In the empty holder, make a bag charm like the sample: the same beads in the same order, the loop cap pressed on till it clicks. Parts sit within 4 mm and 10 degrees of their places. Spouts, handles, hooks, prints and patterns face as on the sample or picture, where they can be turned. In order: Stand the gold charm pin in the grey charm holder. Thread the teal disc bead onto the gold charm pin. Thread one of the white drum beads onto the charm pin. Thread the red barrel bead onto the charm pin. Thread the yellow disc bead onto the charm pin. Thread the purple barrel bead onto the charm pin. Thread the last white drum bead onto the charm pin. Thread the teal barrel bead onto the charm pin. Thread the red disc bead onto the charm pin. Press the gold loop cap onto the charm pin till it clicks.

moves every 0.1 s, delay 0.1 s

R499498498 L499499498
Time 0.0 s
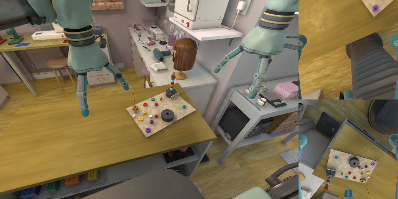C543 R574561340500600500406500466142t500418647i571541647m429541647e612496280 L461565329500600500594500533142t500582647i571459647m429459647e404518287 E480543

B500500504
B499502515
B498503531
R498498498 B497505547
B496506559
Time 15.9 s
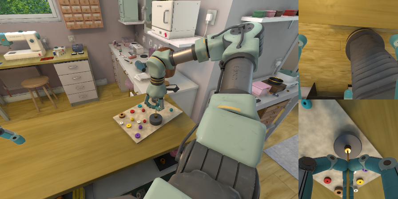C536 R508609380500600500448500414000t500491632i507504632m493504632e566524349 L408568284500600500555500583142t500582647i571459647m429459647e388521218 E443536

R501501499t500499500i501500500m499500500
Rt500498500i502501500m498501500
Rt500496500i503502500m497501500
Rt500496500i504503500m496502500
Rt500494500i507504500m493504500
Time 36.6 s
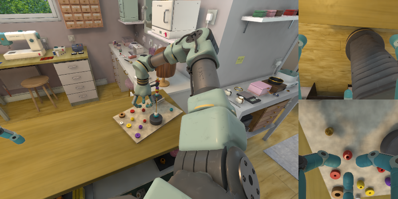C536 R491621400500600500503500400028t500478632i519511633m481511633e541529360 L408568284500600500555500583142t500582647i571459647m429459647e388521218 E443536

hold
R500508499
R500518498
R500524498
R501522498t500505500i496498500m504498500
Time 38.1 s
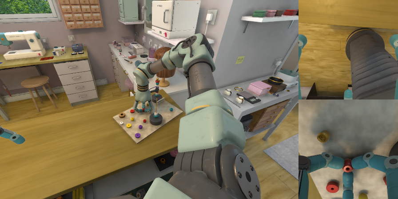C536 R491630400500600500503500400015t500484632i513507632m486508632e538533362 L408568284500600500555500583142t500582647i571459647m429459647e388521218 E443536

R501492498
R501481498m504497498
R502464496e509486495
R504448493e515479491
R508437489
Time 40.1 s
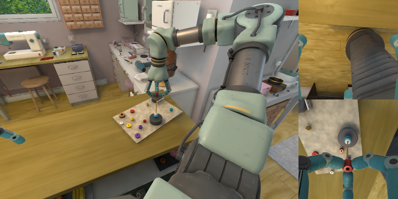C536 R508589380500600500503500400015t500484632i513507632m486507632e567514343 L408568284500600500555500583142t500582647i571459647m429459647e388521218 E443536

R500509499
R500511499
R501517499
R501526498
R500538498
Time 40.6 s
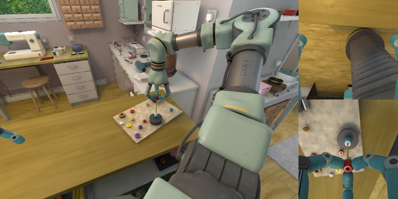C536 R508594380500600500503500400015t500484632i513507632m486507632e567516345 L408568284500600500555500583142t500582647i571459647m429459647e388521218 E443536

R500547499m506495495
R500546499
R501538499t500503498i496497498m505496497
R501524498t500501499i499499499m502499499
Rt500499500i501500500m500501500
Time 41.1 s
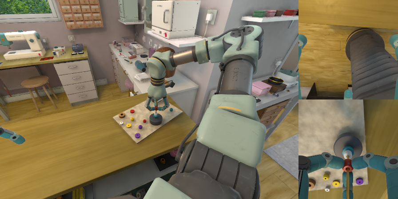C536 R508611380500600500503500400015t500484632i513507632m486507632e567526349 L408568284500600500555500583142t500582647i571459647m429459647e388521218 E443536

R501503498t500498500i502501500m498501500
Rt500497500i503502500m497502500
Rt500496500i504503500m496502500
hold
Rm498502500
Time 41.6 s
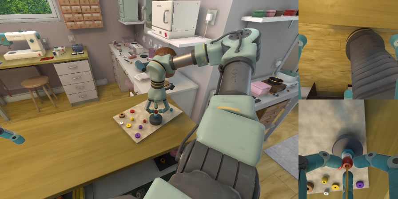C536 R508613380500600500503500400024t500480632i517509632m483509633e567528350 L408568284500600500555500583142t500582647i571459647m429459647e388521218 E443536

hold
R501491498500499500500t500497500i503502500m497502500
R500478498500496500500
R500460499500492500500m498501500e500481492
R500443499500489500500
R498433497500487500500
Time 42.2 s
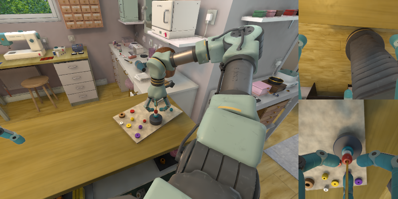C536 R508608380500600500507500400032t500476632i521512633m479512633e567525349 L408568284500600500555500583142t500582647i571459647m429459647e388521218 E443536

R493431496500486500500
R481447492500486500500
R467473489500487500500
R456503486500487500500
R451527485500487500500
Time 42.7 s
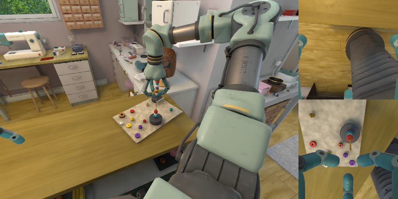C536 R503586379500600500525500403032t500476632i521512633m479512633e563512344 L408568284500600500555500583142t500582647i571459647m429459647e388521218 E443536

R451543485500486500500
R453552485500485501500
R456557486500485501500
R459560487500485501500
R466557488500487501500
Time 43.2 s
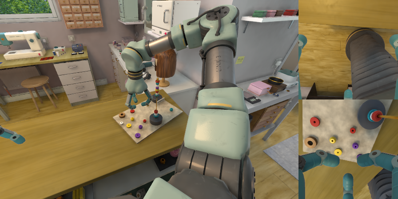C536 R484602374501600500544500410032t500476632i521512633m479512633e546515353 L408568284500600500555500583142t500582647i571459647m429459647e388521218 E443536

R474549491500489501500
R484535494500492502500
R492519496
hold
R500500498
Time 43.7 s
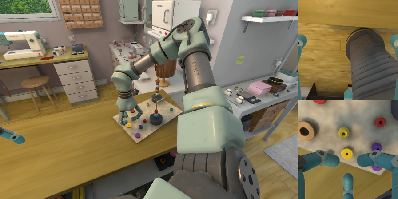C536 R473620370500600500557499418032t500476632i521512633m479512633e532522359 L408568284500600500555500583142t500582647i571459647m429459647e388521218 E443536

hold
hold
hold
hold
R501509499
R501519499
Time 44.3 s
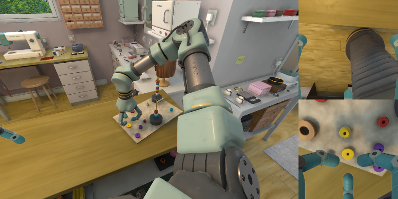C536 R473621370500600500557500418032t500476632i521512633m479512633e532523359 L408568284500600500555500583142t500582647i571459647m429459647e388521218 E443536

R501526499
R501524499t500505501i496498500m504498500
R500516499t500506501
R500508499501500500500t500505500i496498500m504498500
Rt500504500i496497500m504497500
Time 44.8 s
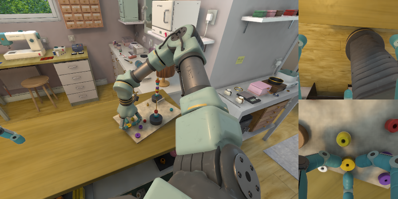C536 R473630370500600500557500418025t500481633i518511633m482510633e529527361 L408568284500600500555500583142t500582647i571459647m429459647e388521218 E443536

Rt500503500i496497500m504497500
Rt500498500i498499500m499500500
Rt500501498i497499498m503498498
Rt500503497i495498496m505497496
Rt500503498
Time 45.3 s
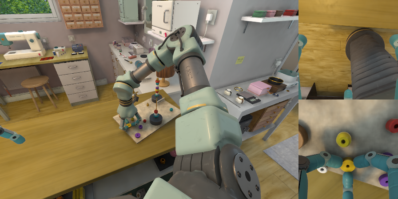C536 R473630371500600500557500418021t500482632i516509633m483509633e528527361 L408568284500600500555500583142t500582647i571459647m429459647e388521218 E443536

R502493498
R503483499500501500500i496497498
R507468500500503500500
R514454502500505500500e526483492
R522445504500506500500
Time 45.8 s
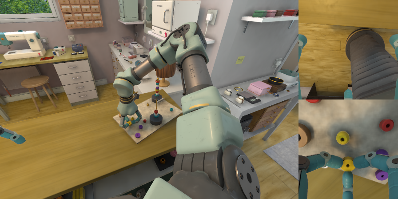C536 R474625371500600500556500417020t500482632i516509632m484509632e530525360 L408568284500600500555500583142t500582647i571459647m429459647e388521218 E443536

R530443506500506500500
R535444508500506500500t500503498i495497497m506498497
R539447509500506499500t500504498i494497496
R542449510500507499500i493496496m507497496
R545451510500507499500
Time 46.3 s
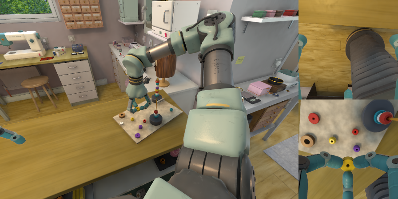C536 R487603374499600500548501412020t500482632i516509632m484509632e548518354 L408568284500600500555500583142t500582647i571459647m429459647e388521218 E443536

R547455511500507499500
R548461511500506499500
R543473510500505499500
R533489508500504499500
R521500504
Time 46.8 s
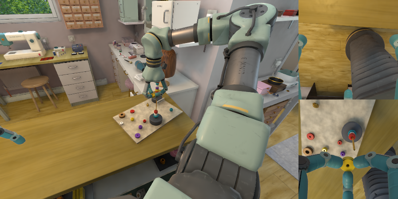C536 R505588379499600500540500409020t500482632i516509632m484509632e564514345 L408568284500600500555500583142t500582647i571459647m429459647e388521218 E443536

Rt500503498i496497497m505498497
R504501500
hold
Rm505498498
hold
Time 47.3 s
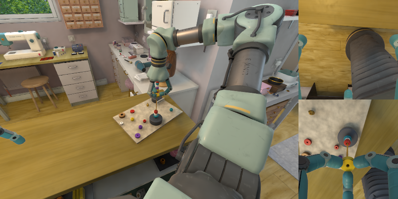C536 R508589380500600500539500408020t500482632i516509632m484509632e567514343 L408568284500600500555500583142t500582647i571459647m429459647e388521218 E443536

R501499498
R500503499
R500507499
R500510499
R500511499
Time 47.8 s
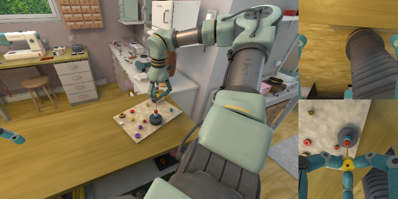C536 R508590380500600500539500408020t500482632i516509632m484509633e567514344 L408568284500600500555500583142t500582647i571459647m429459647e388521218 E443536

R500515499
R500522499
R500533499
R501542499
R501541498
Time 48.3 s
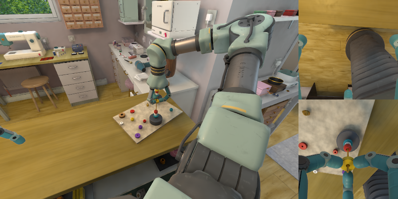C536 R508600381500600500539500408020t500482632i516509632m484509633e567519346 L408568284500600500555500583142t500582647i571459647m429459647e388521218 E443536

R501534498t500502499i497498498m504499498
R500520498t500501499i499499499m501500499
R500509498t500499500i501500500m499500500
Rt500497500i502501500m498501500
Rt500496500i503502500m496502500
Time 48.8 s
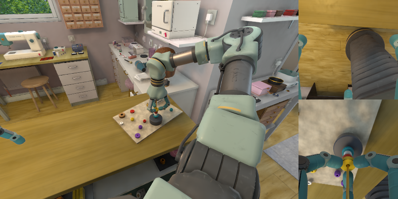C536 R508611380500600500539500408021t500481632i516509632m484509632e567526350 L408568284500600500555500583142t500582647i571459647m429459647e388521218 E443536

R501499499t500496500i504503500m495503500
Rt500497500m497502500
hold
hold
R501485498
R501470498e501488494
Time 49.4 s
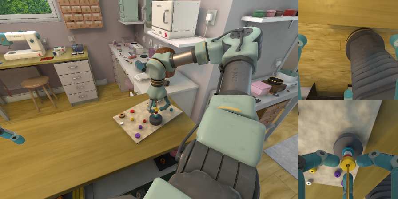C536 R508611380500600500539500408031t500476632i520512632m480511633e567527350 L408568284500600500555500583142t500582647i571459647m429459647e388521218 E443536

R501450498
R499440497
R495442494
R488456490t500501500m501500500
R479486484t500503499i497498498m504498498
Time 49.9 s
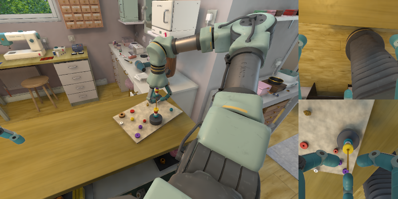C536 R508594380500600500539500408031t500476632i520512633m480511633e567517345 L408568284500600500555500583142t500582647i571459647m429459647e388521218 E443536

R471515480t500501500i499500500m501500500
R468540477t500502500i497499499m502499499
R468553477t500504499i495497498m504498498
R470559478t500500501i500500501m499500501
R473560479
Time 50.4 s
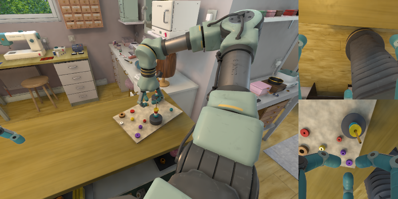C536 R497599373501600500539500408024t500479632i517510631m483510631e560518350 L408568285500600500555500583142t500582647i571459647m429459647e388521218 E443536

R479553483
R486543488
R492526493
hold
hold
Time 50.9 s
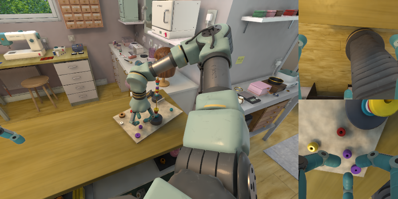C536 R489620367501600500539499408027t500478633i518511633m481511633e549526357 L408568284500600500555500583142t500582647i571459647m429459647e388521218 E443536

hold
hold
R501508499
R501518499
R501524499
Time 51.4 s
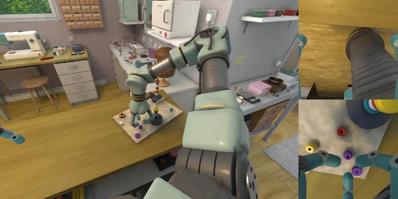C536 R488622367500600500539500408027t500478633i519511633m481511633e549527358 L408568284500600500555500583142t500582647i571459647m429459647e388521218 E443536

R501523499t500504500i496498500m504498500
R501515499t500505500i496497500m505498500
R501508498t500505500i496497500m505498500
Rt500504500i496497500m505497500
Rt500504500i495498500m504497500
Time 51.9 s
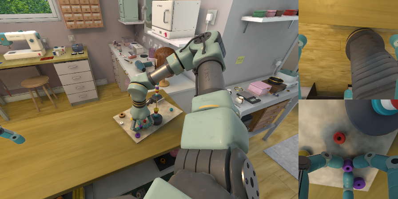C536 R488630367500600500539500408018t500483633i515508633m485509633e546531359 L408568284500600500555500583142t500582647i571459647m429459647e388521218 E443536

Rt500500499i498499499m501499499
Rt500502498i496498497m504498497
Rt500504496i494496494m507496494
Rt500504497i494497495m506497495
R501492499t500502498i496498497m505498497
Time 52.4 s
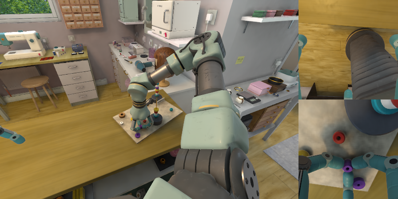C536 R488630367500600500539500408015t500484632i513507632m487508632e546531359 L408568284500600500555500583142t500582647i571459647m429459647e388521218 E443536

R502480499
R505464501
R509449505m504497498
R516440508
R521436512
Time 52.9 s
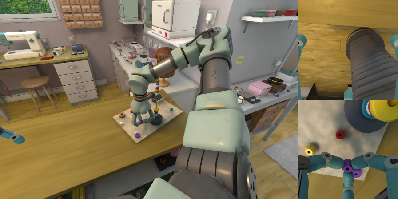C536 R490619368500600500539500408015t500484632i513507632m486508632e550527357 L408568284500600500555500583142t500582647i571459647m429459647e388521218 E443536

R525437514t500504498i495498497m506497496
R528438516i494497497e526478479
R531442518i494497496m507497496e523478479
R533448519
R531462517
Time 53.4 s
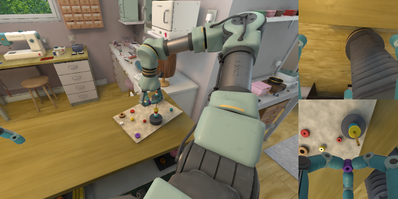C536 R500595375499600500539500408015t500484632i513507632m487508632e563518348 L408568284500600500555500583142t500582647i571459647m429459647e388521218 E443536

R525481513m506496496
R516496508
Rt500502499i496498498m504497498
R503501501
hold
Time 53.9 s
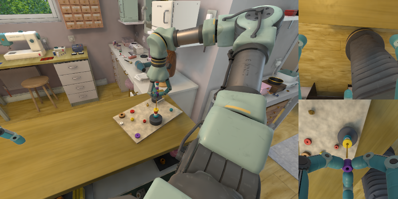C536 R508589380500600500539500408015t500484632i513507632m486507632e567515344 L408568284500600500555500583142t500582647i571459647m429459647e388521218 E443536

Rm505498497
hold
R501499498
R500502499
R500506499
R500509499
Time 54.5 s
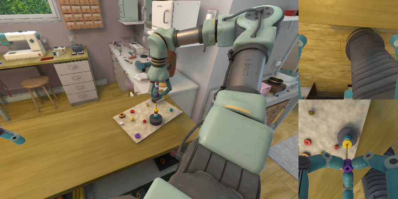C536 R508589380500600500539500408015t500484632i513507632m487508632e567515344 L408568284500600500555500583142t500582647i571459647m429459647e388521218 E443536

R500511499
R500514498
R500520498
R501529498
R501536499
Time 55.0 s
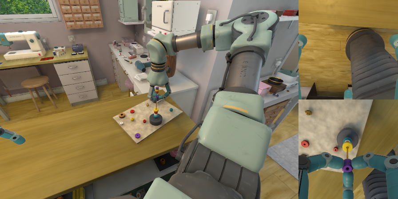C536 R508595380500600500539500408015t500484632i513507632m487508632e567518345 L408568284500600500555500583142t500582647i571459647m429459647e388521218 E443536

R501536499
R500529499t500502499i497498498m503498498
R500518498t500501499i499499499m501499499
R500508498t500499500i501500500m499500500
Rt500498500i502501500m498501500
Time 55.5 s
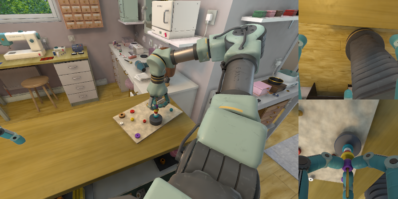C536 R508608380500600500539500408016t500483632i514507632m486508632e567525349 L408568284500600500555500583142t500582647i571459647m429459647e388521218 E443536

Rt500496500i503502500m497502500
Rt500496500i503502500m497502500
Ri503503500m497502500
hold
hold
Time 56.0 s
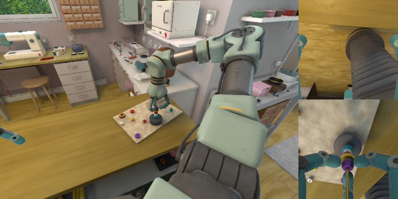C536 R508609380500600500539500408025t500478632i518510632m482510632e567526349 L408568284500600500555500583142t500582647i571459647m429459647e388521218 E443536

R501486498i501501500m499501500
R501472498500499500500
R500453499500498500500
R497443498500497500500
R485448496500496500500
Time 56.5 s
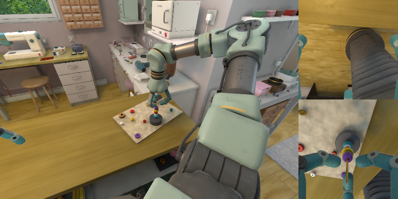C536 R508600380500600500540500408028t500478632i519511632m481511632e567522347 L408568284500600500555500583142t500582647i571459647m429459647e388521218 E443536

R472463494500496500500
R457488492500496500500t500502499i497498498m503498498
R447510492500496500500t500502500i498499500m502499500
R443527491500496500500t500502500i498499499m502499499
R443537490500496501500t500503499i496498498m504498498
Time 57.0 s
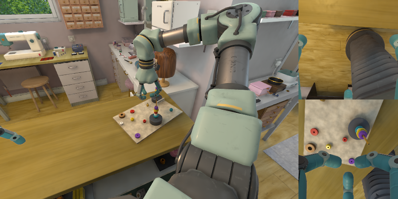C536 R494591379501600500545500411024t500480632i517510632m483510632e558513348 L408568285500600500555500583142t500582647i571459647m429459647e388521218 E443536

R445542490500496501500t500500501i499500500m501500500
R448545490500496501500t500501499i497498499m503498499
R450548491500496501500t500499501i502501502m498501502
R454549492501496501500
R463545493
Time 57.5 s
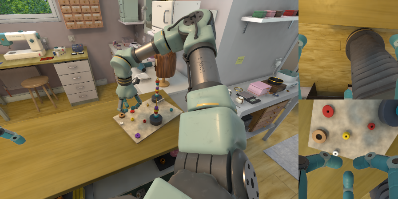C536 R472609375501600500550499414020t500481632i515509631m485509632e535517356 L408568284500600500555500583142t500582647i571459647m429459647e388521218 E443536

R474536495500498502500
R486522497
R495510498500499501500
hold
hold
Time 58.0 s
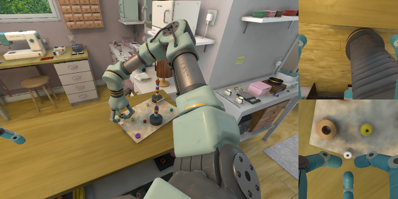C536 R464621374500600500553500415023t500480632i517510632m483510633e522523359 L408568284500600500555500583142t500582647i571459647m429459647e388521218 E443536

hold
hold
R500509499
R501518499
R501524499
R501521499t500504500i497498500m504498500
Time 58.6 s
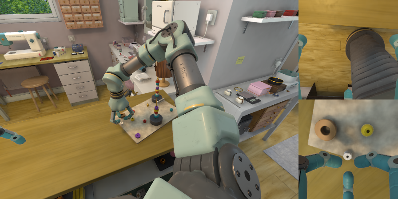C536 R464624374500600500553500415023t500480632i517510632m483510633e520525360 L408568284500600500555500583142t500582647i571459647m429459647e388521218 E443536

R500514499t500505500i496498500
R500507499t500505500i496497500m504497500
Rt500504500i496497500m504497500e499507502
Rt500504500i496497500m504497500
Rt500499500i498499500m500500499
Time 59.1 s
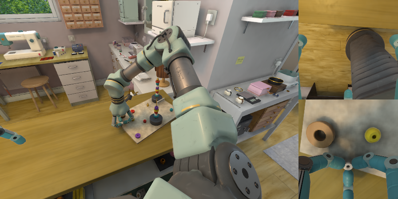C536 R463630374500600500553500415013t500486633i513507633m487507633e519528361 L408568284500600500555500583142t500582647i571459647m429459647e388521218 E443536

Rt500501498i497499497m503498497
Rt500503497i495498496m505497496
Ri496498497
R502493498
R503483498i496497497m505497497
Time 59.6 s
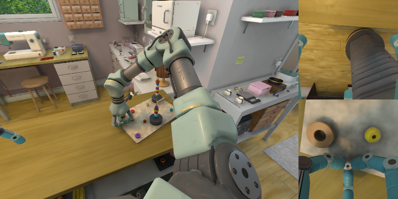C536 R463630374500600500553500415012t500486632i511507632m488507632e519529361 L408568284500600500555500583142t500582647i571459647m429459647e388521218 E443536

R509468499t500504498i495496497m506496497
R519454501t500503498i496497497m505497497
R530447502
R539446504
R545448504t500504498i496496497
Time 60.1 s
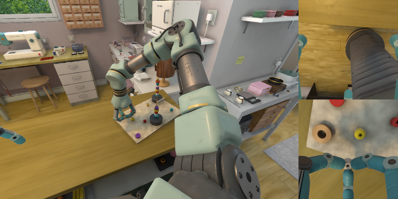C536 R468618375500600500553500415011t500486632i511507632m488507633e528522359 L408568284500600500555500583142t500582647i571459647m429459647e388521218 E443536

R549451505t500505497i495496496m506496496
R551454505m507496495
R553457505i494496496
R555460506
R557463506
